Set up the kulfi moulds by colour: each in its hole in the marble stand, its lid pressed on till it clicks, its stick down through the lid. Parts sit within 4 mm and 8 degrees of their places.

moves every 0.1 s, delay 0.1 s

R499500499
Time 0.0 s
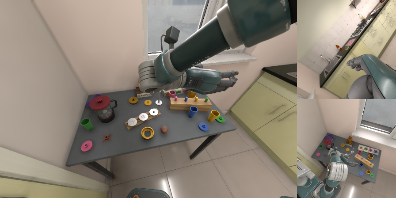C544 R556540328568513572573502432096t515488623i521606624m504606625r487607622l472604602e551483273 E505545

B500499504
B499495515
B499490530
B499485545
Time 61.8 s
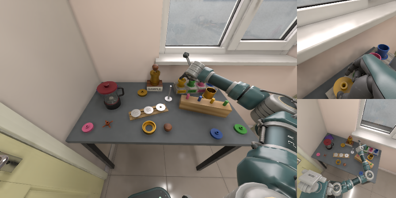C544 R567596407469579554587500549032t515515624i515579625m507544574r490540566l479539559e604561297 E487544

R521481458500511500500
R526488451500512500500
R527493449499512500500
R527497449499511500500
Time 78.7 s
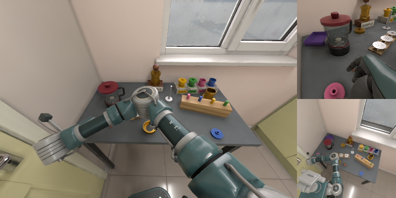C544 R423616321456578544570499572046t515505625i515589625m506543575r491540566l479539560e499568315 E487544

R497503495
hold
hold
R501500499
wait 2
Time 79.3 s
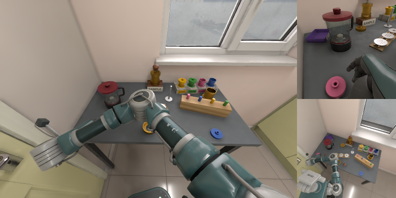C544 R422617320455578543569499572046t515505625i515589625m506543575r491540566l479539560e498568314 E487544

R501500500
hold
hold
R501500499
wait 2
R497505502e502510499
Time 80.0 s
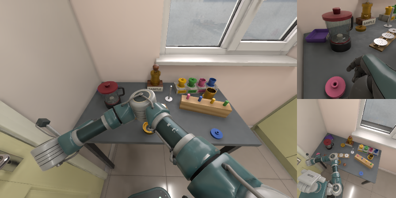C544 R422618320455578543569499572046t515505625i515589625m506543575r491540566l479539560e498568314 E487544

R493511506e501517497
R491516508e499518495
R490516508t500501500i500497500
R491514507t500503500i500494500
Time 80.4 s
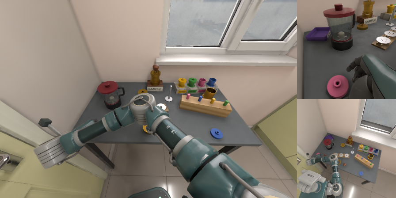C544 R419622322455578543569500572046t515505625i515589625m506543575r491540566l479539560e497574312 E487544

R493511506e499511496
R497506503t500503500i500495500
R499503501500499501500t500503500i500497500
Rt500503500
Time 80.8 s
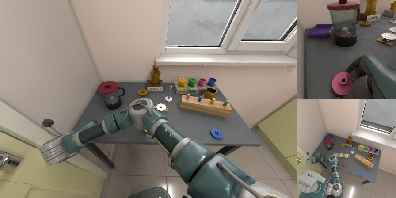C544 R417626325455578543569500572040t515508625i515582625m506543575r491540566l479539560e497577311 E487544

Rt500503500
Rt499503500
Rt499504500
Rt500506500i501493500m500500499r500500499
R502493500t501518498i502481498m500500497r500500497l500500498
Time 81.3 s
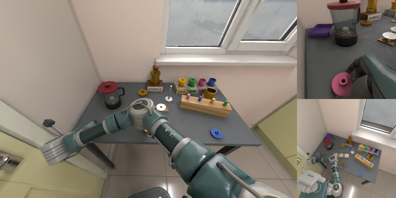C543 R417626325454578543568500573035t516511625i515579625m506544574r491540566l479539559e497577312 E487544

R505481501500498500500t501521497i502478496
R514469505500496500500t500517498i501484497m500500497r500500497l500500497
R528465512500495500500t500513498i501487498m500500497r500500497
R541467518500496500500t500509499i501491499m500500497l501501498
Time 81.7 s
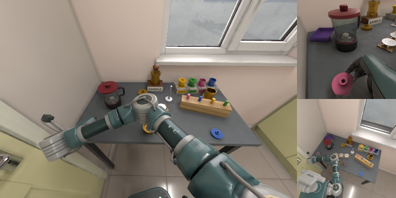C543 R422616327453578541565500576033t515512625i515578625m506544570r491540563l479539557e504571317 E487544

R547472521500497500500t500507500i501493500m500500497r499500497l501501498e549475524
R548477521t500505500i500495500m500500497r499500497l500500498e548465520
R548480521501500500500t500504500i500496500r500501498l500500498
R549482521500501500500t500503500i500497500
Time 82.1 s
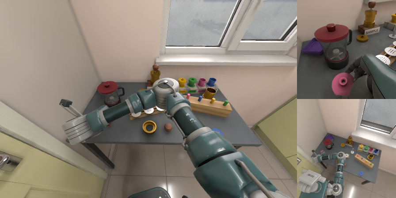C544 R441606336451578540563500577035t515511625i515578626m506544567r490540559l479540554e524559325 E487544

R550484522500502499500t501503500m500500502r500501501l500500501
R550485523500502499500t501502500i501498500m500500503r499500503l500500502e548447501
R550486523500502500500m500500503l500500503e547446496
R551485522500503500500t500502500m500500503r500500503
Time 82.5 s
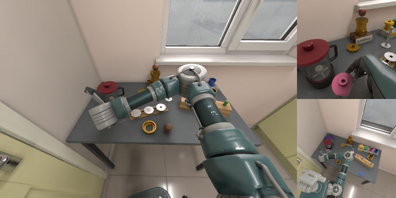C544 R464600346452578541565500576035t516511625i515579626m506544570r490540562l478540556e544543326 E487544

R551490521499503499500
R551489523500503499500l501499501
R550490523500503499500t500504500
R550490523501504500500i500496500
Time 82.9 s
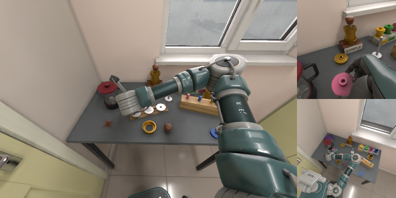C544 R483596355454578542568500573035t516511625i515579626m506543571r490541563l479539557e566540321 E487544

R550491522500504500500m500500499r500500499l500500499
R550491523500504500500i500496499
R551491523500504500500t500503500i500497499e546499474
R551492523501504500500
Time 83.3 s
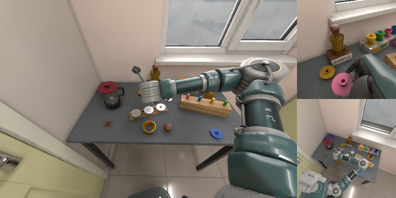C544 R503593364456578545572500569035t516511625i515579625m506544570r490540562l479539557e586540312 E487544

R551493522501504499500
R551494522500504499500t500505500i500496500
R551494523500504500500i500495500m500500499
R551494523500504500500t500506500r500501499l500501499
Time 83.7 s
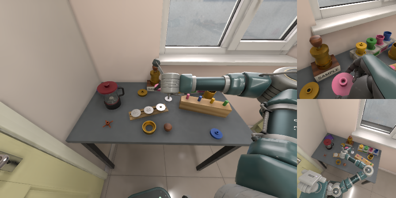C544 R525590374459578547575500566035t516511625i515579625m506544570r490540562l479539556e600543301 E487544

R551495523500504500500t500504500
R550495523501505500500i500496500m500500499
R550496523501505500500t500503500i500497500
R551497522500505500500t500502500m500500501
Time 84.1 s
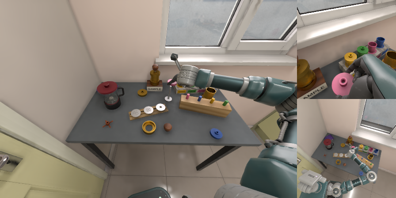C544 R546589384462578550579500561035t516511625i514579626m506544569r490541562l478540556e608546292 E487544

R552498522500505500500r500499501l501499501
R551499522500505500500i501498500m500500502
R551499523501505499500r500499502l500499502
R550500523501505499500m500500502l500500501e503499495
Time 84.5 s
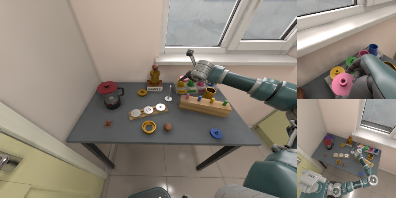C544 R567588393465578552583500556035t515511625i515579626m506543571r490540563l479539557e612548287 E487544

R551502523500505500500t500505499i500495499m500500501
R550504523500506500500t500506499i500494499m500500499r500501499l500501499
R550507522500506500500m500500497r500501498l500501498
R549511522500506500500t500505500i500496500
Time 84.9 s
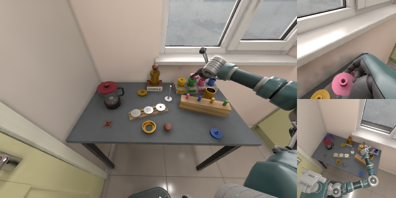C544 R588591403469579554587500549035t515511624i515578625m506544570r490541563l478540556e611548287 E487544

R547515521501506500500t500503500
R539519517501506500500i500497500
R525522511500505499500t500502500i501497500m500500501l501499501
R512518505500504499500i501498500m500500502r500500501
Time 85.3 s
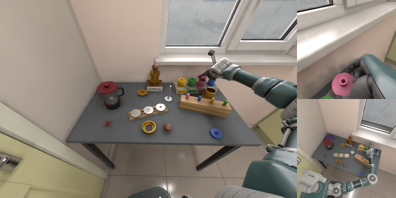C544 R604598410473578556590500543035t515511624i514579625m506543569r490541562l478540556e609550290 E487544

Rt500502500
R500501498m500500502r500500502l500500501
Rt500502500l500500501
Rl500500501
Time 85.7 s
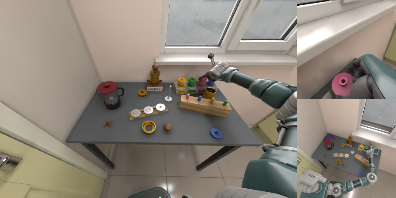C544 R606601411475578557591500541035t515511624i515579626m506543571r491541563l479539557e609551291 E487544

hold
hold
R498499499t500503500i500497500
R497498499
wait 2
